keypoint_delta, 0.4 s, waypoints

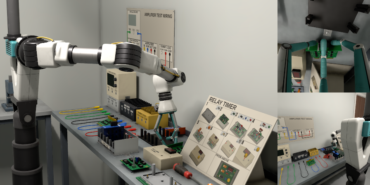R 150 648 1949, 15 97 -21, 99 -13 11, 49, tips 0 -31 199, 27 16 200, 27 -16 165. Base. Camera 676, 0 21 98, 100 0 0

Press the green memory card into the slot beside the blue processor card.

R500500500506499500494501500t500504500i495497500m500500500 B500500500
